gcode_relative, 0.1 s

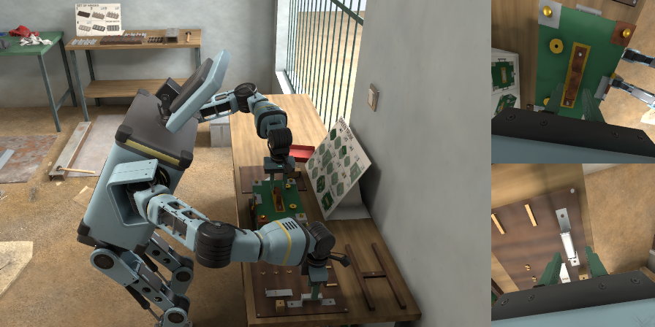R 572 -406 73, -1 0 -100, 6 -100 0, 44. L 498 17 167, 1 0 -100, -100 -6 -1, 34. Base. Camera 352 -1317 1089, 1 85 -52, 100 -2 0

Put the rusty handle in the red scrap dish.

T2 G91 G1 X0.2 Y1.0 Z-6.6
